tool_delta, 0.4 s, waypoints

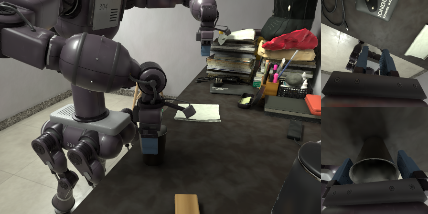R -22 351 572, 1 100 0, -9 0 -100, 94. L 213 234 1155, 0 100 0, -8 0 -100, 28. Camera 1172, 0 41 91, 100 0 0

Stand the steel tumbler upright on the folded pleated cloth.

R500500500500500500490 L500500500
